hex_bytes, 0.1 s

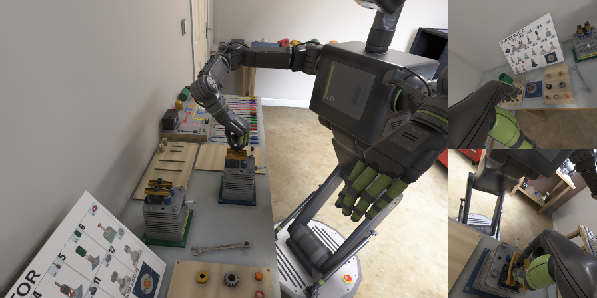R 53 474 714, 0 100 0, 97 0 -24, 4, tips 15 33 124, 16 60 126, 7 44 74, -10 40 66, -21 39 59. L 259 313 328, 0 100 0, 90 0 43, 96, tips 15 12 123, 21 -106 124, 4 -106 125, -13 -107 122, -28 -104 102. Base. Camera 652, 1 56 83, 100 -2 0

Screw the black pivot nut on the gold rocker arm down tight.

8078078007FE806837FF68008008007F98217F6800800800800800800800800800800800800800800800000800800800800800800800800800800800800800800800800800800
